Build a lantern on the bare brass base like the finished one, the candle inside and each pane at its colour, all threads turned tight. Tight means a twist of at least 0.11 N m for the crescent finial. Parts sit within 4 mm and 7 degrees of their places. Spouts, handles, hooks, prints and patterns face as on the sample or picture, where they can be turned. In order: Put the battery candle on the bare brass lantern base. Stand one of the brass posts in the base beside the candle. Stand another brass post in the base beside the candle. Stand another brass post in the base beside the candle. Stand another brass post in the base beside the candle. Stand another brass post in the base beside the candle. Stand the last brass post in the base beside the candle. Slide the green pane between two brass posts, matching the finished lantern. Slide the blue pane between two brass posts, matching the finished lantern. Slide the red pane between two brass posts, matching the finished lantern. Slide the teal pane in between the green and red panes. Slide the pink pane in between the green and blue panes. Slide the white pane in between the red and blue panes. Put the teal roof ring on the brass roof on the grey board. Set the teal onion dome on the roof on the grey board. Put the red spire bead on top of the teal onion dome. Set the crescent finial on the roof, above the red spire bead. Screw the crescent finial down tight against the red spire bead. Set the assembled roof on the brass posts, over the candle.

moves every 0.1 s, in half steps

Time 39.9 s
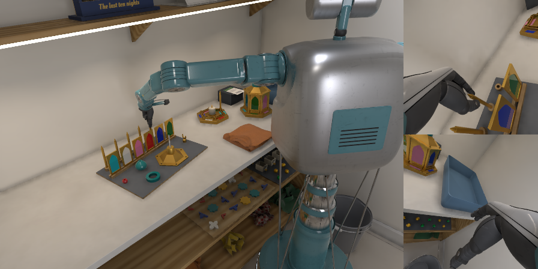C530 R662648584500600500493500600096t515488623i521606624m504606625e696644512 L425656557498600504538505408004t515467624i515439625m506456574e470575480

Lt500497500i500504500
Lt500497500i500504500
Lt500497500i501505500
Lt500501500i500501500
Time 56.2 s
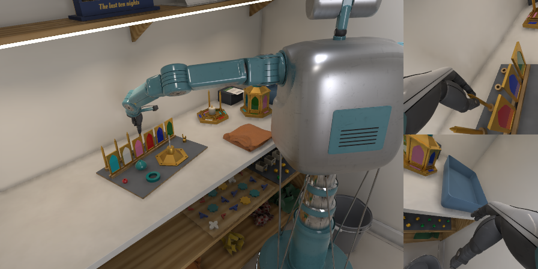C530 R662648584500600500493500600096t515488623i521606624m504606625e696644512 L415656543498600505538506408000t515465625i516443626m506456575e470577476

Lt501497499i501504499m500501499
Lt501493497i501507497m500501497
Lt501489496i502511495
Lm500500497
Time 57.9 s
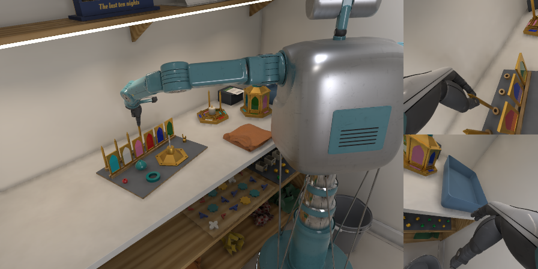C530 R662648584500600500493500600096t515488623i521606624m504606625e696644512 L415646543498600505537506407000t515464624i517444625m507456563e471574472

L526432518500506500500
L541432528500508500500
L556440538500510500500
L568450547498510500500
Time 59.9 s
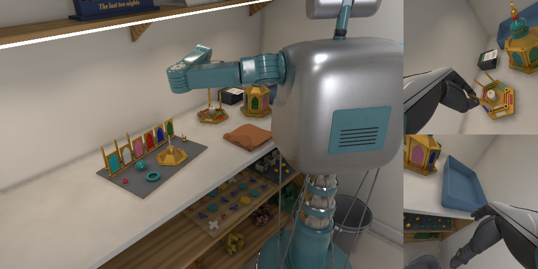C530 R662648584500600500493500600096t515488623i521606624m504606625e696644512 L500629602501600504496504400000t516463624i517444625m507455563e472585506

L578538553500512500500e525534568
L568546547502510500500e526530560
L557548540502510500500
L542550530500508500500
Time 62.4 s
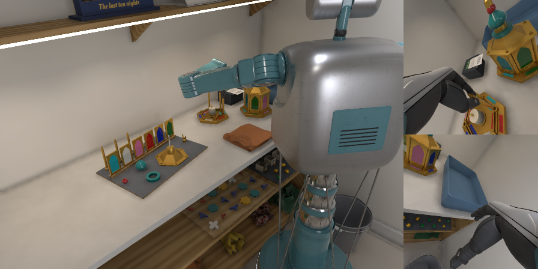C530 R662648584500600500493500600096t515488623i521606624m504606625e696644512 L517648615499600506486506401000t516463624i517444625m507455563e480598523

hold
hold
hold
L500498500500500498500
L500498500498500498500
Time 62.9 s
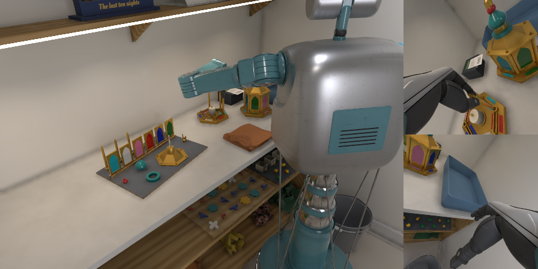C530 R662648584500600500493500600096t515488623i521606624m504606625e696644512 L517648615500600507486506401000t516463624i517444625m507455563e480598523

hold
L502500500498500498500
L502500500498500498500
hold
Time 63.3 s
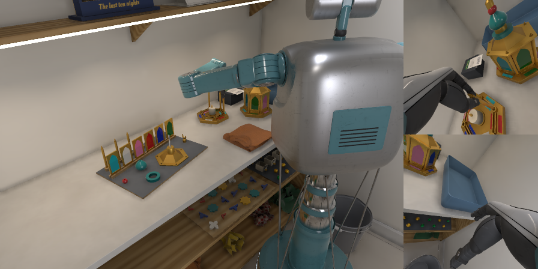C530 R662648584500600500493500600096t515488623i521606624m504606625e696644512 L517648615501600505486505401000t516463624i517444625m507455563e481598523

hold
hold
hold
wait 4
L500502502
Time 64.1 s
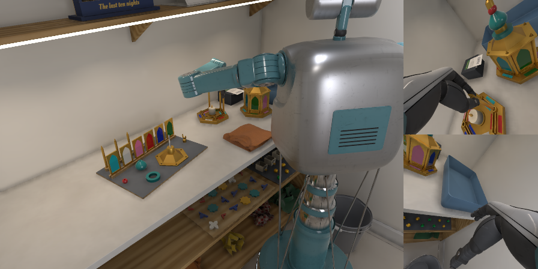C530 R662648584500600500493500600096t515488623i521606624m504606625e696644512 L517648615501600505486505401000t516464624i517444625m507455563e481598523

hold
L500502500t503489497
L500502500
L498504500
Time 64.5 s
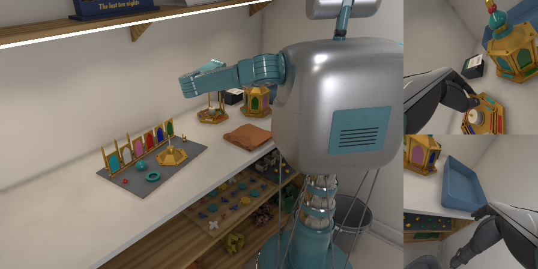C530 R662648584500600500493500600096t515488623i521606624m504606625e696644512 L517649615501600505486505401000t517464624i517444625m507455563e481598523

L500504500
L500504500
L500504500
L500506500
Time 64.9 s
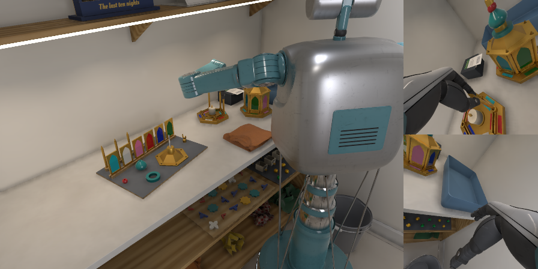C530 R662648584500600500493500600096t515488623i521606624m504606625e696644512 L517649615501600505486505401000t517464624i517444625m507455563e481598523

L500508500
L498510500
hold
Lt500489497i501510497
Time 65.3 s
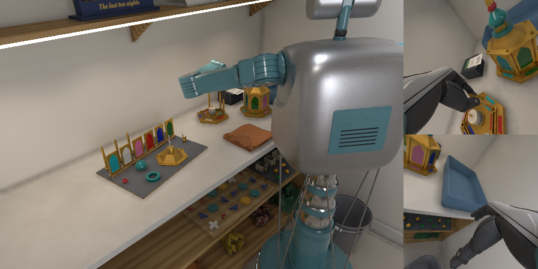C530 R662648584500600500493500600096t515488623i521606624m504606625e696644512 L517649615501600506486506401000t517464624i517444625m507455563e481598523

hold
hold
hold
L498502498
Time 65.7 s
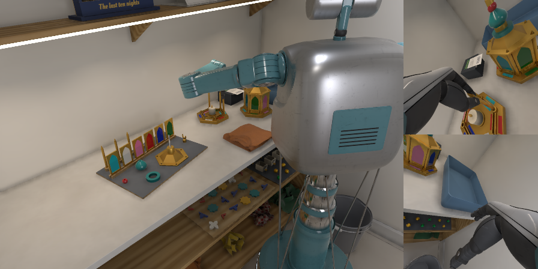C530 R662648584500600500493500600096t515488623i521606624m504606625e696644512 L517649615501600506486506401000t516463624i516443626m507455563e481599523

L500496498
L500492498
L500486500
hold
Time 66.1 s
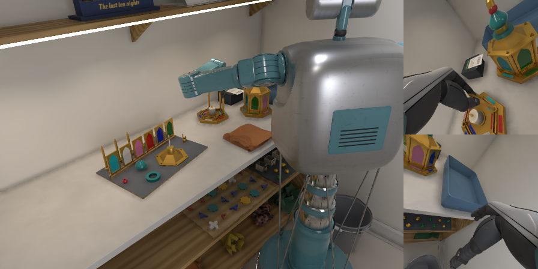C530 R662648584500600500493500600096t515488623i521606624m504606625e696644512 L517648615501600505486505401000t516463625i516443626m507456563e481598523

hold
hold
hold
hold
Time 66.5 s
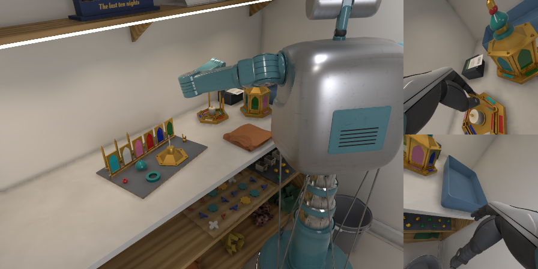C530 R662648584500600500493500600096t515488623i521606624m504606625e696644512 L517647615501600505486505401000t516463625i516443626m507456563e481598523

hold
hold
hold
L502502498
L502504498
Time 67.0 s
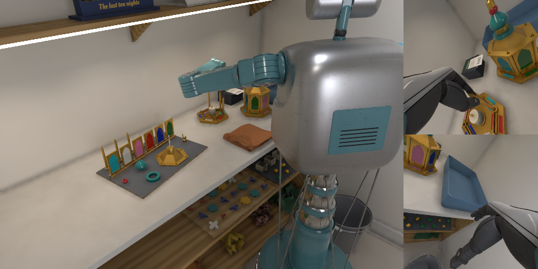C530 R662648584500600500493500600096t515488623i521606624m504606625e696644512 L517647615501600505486505401000t516463625i516443626m507456563e481598523

hold
L500502498t500490496i502512496m500499500
L502504498
hold
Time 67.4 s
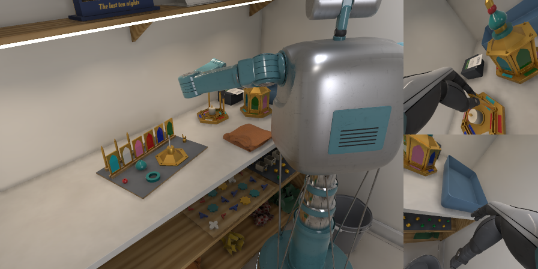C530 R662648584500600500493500600096t515488623i521606624m504606625e696644512 L517648614501600505486505401000t516463624i516443626m507455562e481598523

L500504500
L500506500
L500506500
L500506500
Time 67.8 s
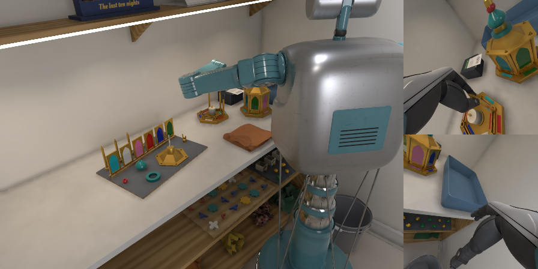C530 R662648584500600500493500600096t515488623i521606624m504606625e696644512 L517649615501600505486505401000t516464624i516444626m507455563e481598523

L498508500
hold
hold
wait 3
L498500498
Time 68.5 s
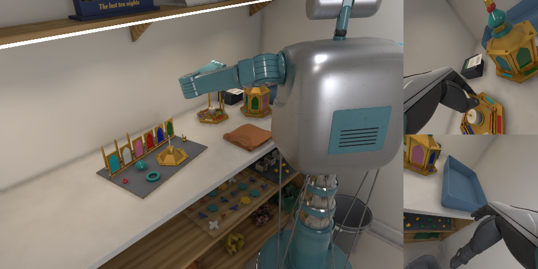C530 R662648584500600500493500600096t515488623i521606624m504606625e696644512 L517649615501600505486506401000t516463624i516444626m507455563e481599523

L498494498
L500490500
L500488500
L500492500
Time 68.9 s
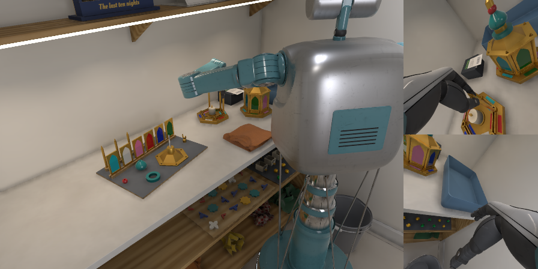C530 R662648584500600500493500600096t515488623i521606624m504606625e696644512 L517648614501600505486505401000t516463624i516444626m507455563e481598523

L500496500
hold
hold
hold
hold
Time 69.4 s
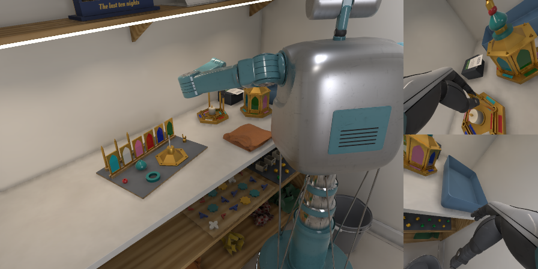C530 R662648584500600500493500600096t515488623i521606624m504606625e696644512 L517647614501600505486505401000t516463624i516444626m507455563e481598523

hold
hold
L500500500502500500500
L500500500502500498500
L500500500502500498500
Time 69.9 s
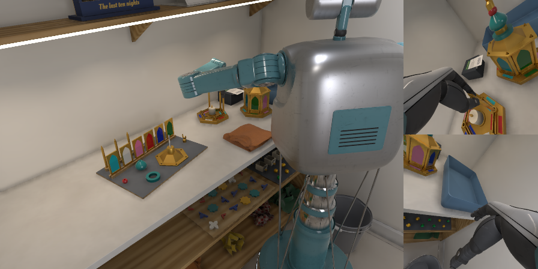C530 R662648584500600500493500600096t515488623i521606624m504606625e696644512 L517647614502600506486506401000t516463624i516444626m507455563e480598522

L498500500502500498500
L498500500502500498500t499490497
L500500500502500500500
hold
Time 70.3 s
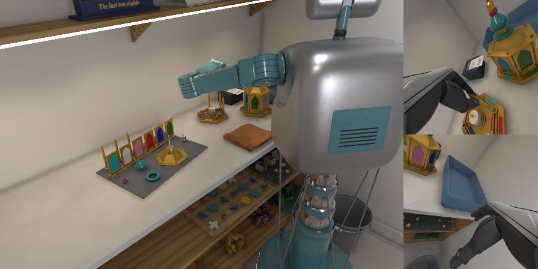C530 R662648584500600500493500600096t515488623i521606624m504606625e696644512 L517647615502600508486508401000t514464624i516444626m507455563e480598522

hold
hold
hold
Lt502489497
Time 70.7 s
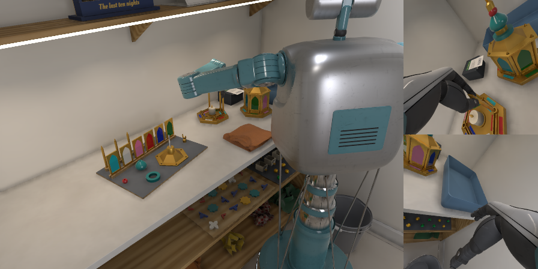C530 R662648584500600500493500600096t515488623i521606624m504606625e696644512 L517648615502600508486508401000t514464624i516444626m507455563e480598522

hold
hold
hold
L500500500500500498500
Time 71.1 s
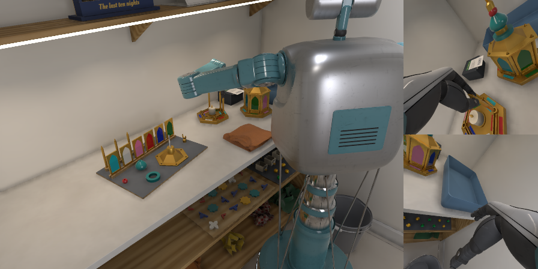C530 R662648584500600500493500600096t515488623i521606624m504606625e696644512 L517648615502600508486508401000t515464624i516444626m507455563e480598522

hold
L500500500500500498500
hold
L500500500500500498500
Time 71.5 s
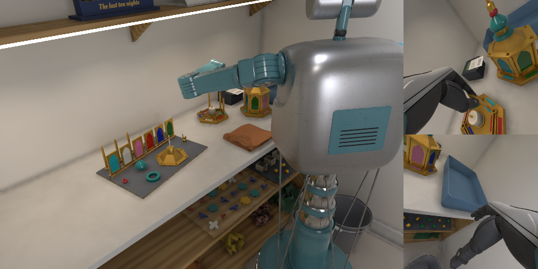C530 R662648584500600500493500600096t515488623i521606624m504606625e696644512 L517648615504600508486508401000t515464624i516444626m507455563e480598522

hold
hold
hold
hold
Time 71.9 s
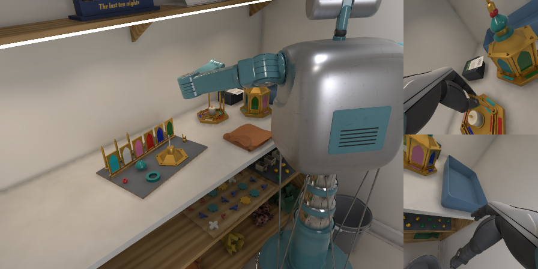C530 R662648584500600500493500600096t515488623i521606624m504606625e696644512 L517648615504600508486508401000t515464624i516444626m507455563e480598521

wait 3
L500500500
L500502500
hold
L498502498
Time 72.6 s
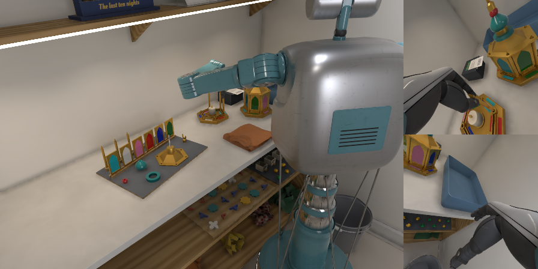C530 R662648584500600500493500600096t515488623i521606624m504606625e696644512 L517648615504600508486508401000t515464624i516444626m507455563e480598521

L498502498
L498504500
L500504500
L500504500t503489496
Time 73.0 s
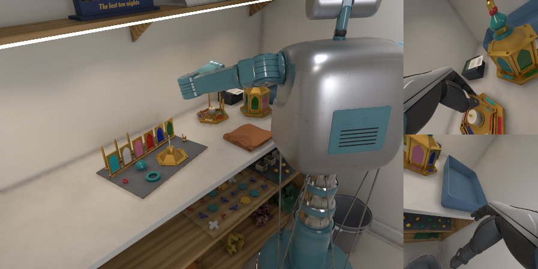C530 R662648584500600500493500600096t515488623i521606624m504606625e696644512 L517649614504600508486508401000t515464624i516444626m507455563e480598521

L500504500
L500506500
L502506500
L502506500
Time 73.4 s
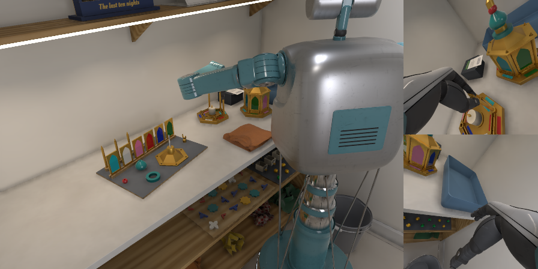C530 R662648584500600500493500600096t515488623i521606624m504606625e696644512 L517650614504600508486508401000t516464624i516444626m507455563e480599521

hold
L500504500
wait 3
Lt501487496i502514495
Lt501486495
L500508500
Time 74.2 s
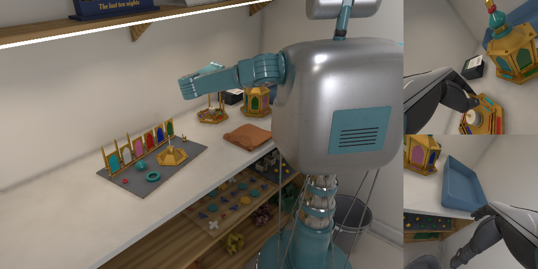C530 R662648584500600500493500600096t515488623i521606624m504606625e696644512 L517650615504600508486509401000t516463624i516444626m507455563e480599521

L498512500i503515494
L498516500
L498518500
L500520500
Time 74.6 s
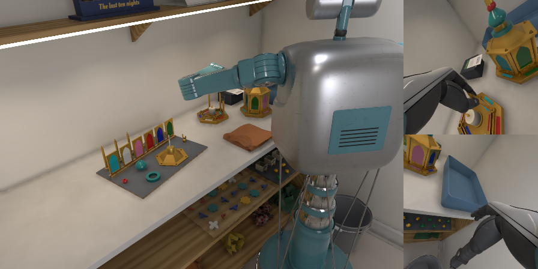C530 R662648584500600500493500600096t515488623i521606624m504606625e696644512 L517652615504600508486509401000t516463624i517444626m507455563e480600521

L500520498
L500516498
L500510498
L500504498
